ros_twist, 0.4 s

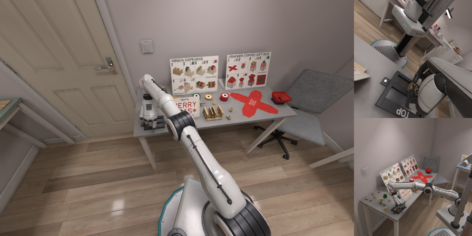R 445 506 23, -3 6 -100, -90 -44 0, 11, tips 24 43 155, 25 88 157, 9 64 89, -15 61 79, -32 59 72. Base. Camera 14 184 721, 60 21 -77, 33 -95 0

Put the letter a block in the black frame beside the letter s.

twist: {linear: {x: 0.002, y: -0.009, z: 0.029}, angular: {x: 0.00, y: 0.00, z: 0.00}}
gripper: {position: 0.019}
thumb: {thumb_x: 0.000, thumb_y: -0.012, thumb_z: 0.000}
index: {index_x: -0.003, index_y: 0.016, index_z: 0.000}
middle: {middle_x: 0.000, middle_y: -0.002, middle_z: 0.009}
ring: {ring_x: 0.001, ring_y: -0.003, ring_z: 0.006}
little: {little_x: -0.001, little_y: -0.002, little_z: 0.005}
cmd_vel: {linear: {x: 0.000, y: 0.000}, angular: {z: 0.000}}
